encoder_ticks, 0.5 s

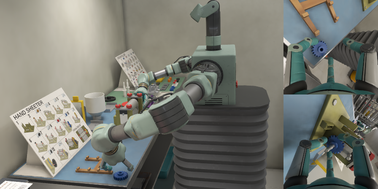R joints 59 63 -75 77 -63 84 57, 472 -296 60, -1 85 -52, -1 52 85, 43, tips 0 -19 146, 29 15 149, -34 15 148. L joints 97 82 -123 107 -66 61 -102, 370 336 60, 5 -67 -74, 6 -74 67, 74, tips 0 45 146, 39 -22 146, -39 -23 147. Torso joints 387. Base. Camera -51 1418 669, 27 -92 -28, -96 -26 -7
2715,2768,1190,2922,1332,3005,2701,43,0,-19,146,29,15,149,-34,15,148,3157,2986,653,3262,1297,2746,882,74,0,45,146,39,-22,146,-39,-23,147,387,0,0,2048

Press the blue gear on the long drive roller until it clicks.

2714,2767,1190,2924,1333,3003,2702,53,0,-19,146,36,21,148,-36,19,147,3157,2986,653,3262,1297,2745,882,74,0,45,146,39,-22,146,-39,-22,147,387,0,0,2048
